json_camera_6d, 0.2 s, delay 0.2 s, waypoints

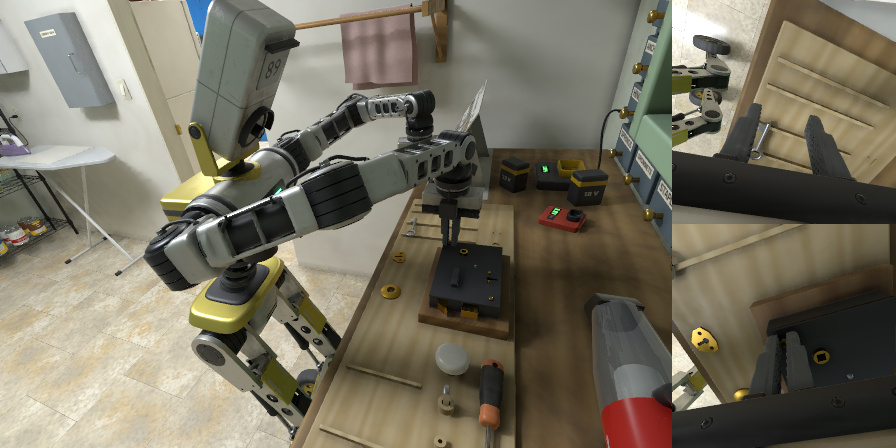R 250 33 756, 14 84 52, 88 13 -45, 7. L 233 -119 955, 14 84 52, 97 0 -26, 45. Base. Camera 539, -14 -84 -52
{"right": {"position": [0.250, 0.033, 0.756], "rotation": [0.446, -0.523, 0.726, 0.885, 0.135, -0.446], "gripper": 0.007}, "left": {"position": [0.233, -0.119, 0.955], "rotation": [0.219, -0.536, 0.815, 0.966, 0.001, -0.259], "gripper": 0.045}, "base": [0.000, 0.000, 0.000]}

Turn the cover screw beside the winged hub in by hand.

{"right": {"position": [0.251, 0.033, 0.756], "rotation": [-0.447, -0.419, 0.790, 0.885, -0.338, 0.321], "gripper": 0.014}, "left": {"position": [0.233, -0.119, 0.955], "rotation": [0.219, -0.536, 0.815, 0.966, 0.001, -0.259], "gripper": 0.045}, "base": [0.000, 0.000, 0.000]}
